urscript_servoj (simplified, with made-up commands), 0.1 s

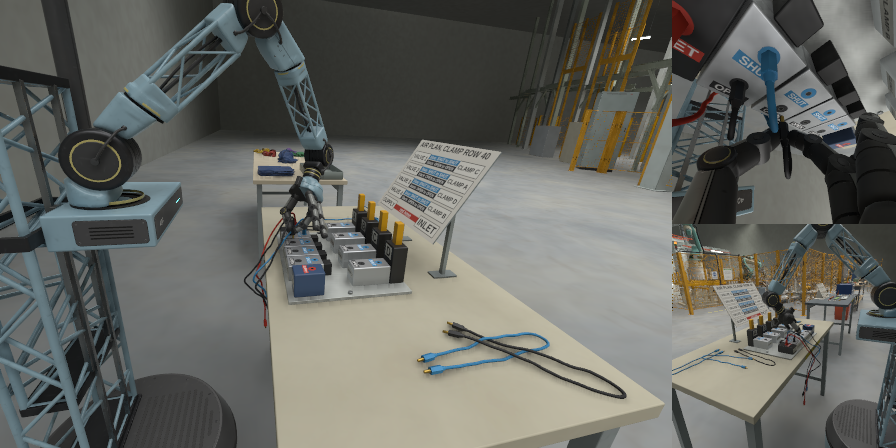R joints -6 40 20 111 -31 72 94, 522 91 970, -39 -51 -77, 71 -70 11, 5, tips 0 -16 174, 30 101 174, 0 13 178, -30 102 173. Torso joints 553. Base. Camera 377 -852 1309, 27 91 -32, 96 -27 5
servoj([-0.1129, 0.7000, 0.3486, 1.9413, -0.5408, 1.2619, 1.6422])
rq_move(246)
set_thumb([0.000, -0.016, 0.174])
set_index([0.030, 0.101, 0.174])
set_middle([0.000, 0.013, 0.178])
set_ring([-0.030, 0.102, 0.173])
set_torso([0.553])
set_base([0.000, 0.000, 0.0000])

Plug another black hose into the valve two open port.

servoj([-0.1165, 0.7090, 0.3467, 1.9331, -0.5420, 1.2624, 1.6437])
rq_move(255)
set_thumb([0.000, 0.014, 0.158])
set_index([0.030, 0.108, 0.170])
set_middle([0.000, -0.033, 0.147])
set_ring([-0.030, 0.102, 0.174])
